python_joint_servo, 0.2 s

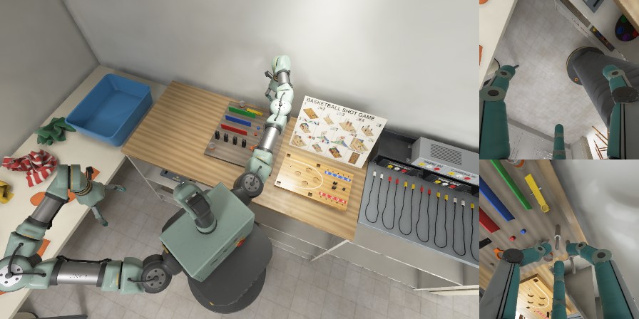R joints 110 72 -114 30 -120 114 -134, 359 -770 186, 0 0 -100, -59 -80 0, 28, tips 0 -22 147, 19 11 147, -19 11 147. L joints 120 47 -92 115 -105 123 -63, 400 213 329, 0 0 -100, 0 -100 0, 142, tips 0 82 147, 71 -41 147, -71 -41 147. Torso joints 428. Base. Camera -207 76 1277, 34 -34 -87, -71 -71 0
right.servo_j([1.914, 1.258, -1.981, 0.516, -2.100, 1.982, -2.347])
right.gripper.move(0.028)
right.move_thumb(0.000, -0.022, 0.147)
right.move_index(0.019, 0.011, 0.147)
right.move_middle(-0.019, 0.011, 0.147)
left.servo_j([2.098, 0.813, -1.606, 2.002, -1.838, 2.146, -1.093])
left.gripper.move(0.142)
left.move_thumb(0.000, 0.082, 0.147)
left.move_index(0.071, -0.041, 0.147)
left.move_middle(-0.071, -0.041, 0.147)
torso.move(0.428)
base.move(0.000, 0.000, 0.000)

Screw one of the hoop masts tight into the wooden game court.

right.servo_j([1.852, 1.277, -1.953, 0.554, -2.056, 1.927, -2.305])
left.servo_j([2.098, 0.812, -1.606, 2.002, -1.838, 2.146, -1.092])
